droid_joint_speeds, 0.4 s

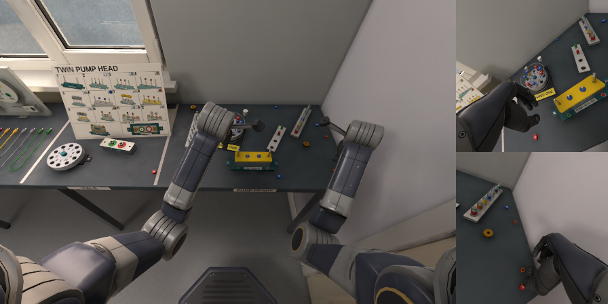R joints 3 28 22 93 -21 -84 14, 519 -402 85, 0 1 -100, 71 -70 -1, 11, tips 18 28 106, 17 65 108, 7 43 74, -10 40 66, -21 39 60. L joints -21 36 -10 93 -12 -96 25, 529 9 142, -1 0 -100, -100 2 1, 14, tips 15 -32 125, 24 -61 126, 6 -62 126, -10 -40 66, -21 -39 59. Torso joints 581. Base. Head 0 52. Camera 109 -1 636, 61 0 -79, 0 -100 0

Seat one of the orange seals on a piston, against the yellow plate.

[-0.07, -0.10, 0.04, -0.16, -0.34, 0.11, 0.64, 0.88, 0.000, 0.000, 0.000, 0.000, 0.000, 0.000, 0.000, 0.000, 0.000, 0.000, 0.000, 0.000, 0.000, 0.000, 0.000, 0.42, -0.31, 0.18, 0.46, 0.20, -0.03, -0.51, 0.86, 0.000, 0.000, 0.000, 0.000, 0.000, 0.000, 0.000, 0.000, 0.000, 0.000, 0.000, 0.000, 0.000, 0.000, 0.000, 0.000, 0.000, 0.000, 0.000, 0.00, 0.00]
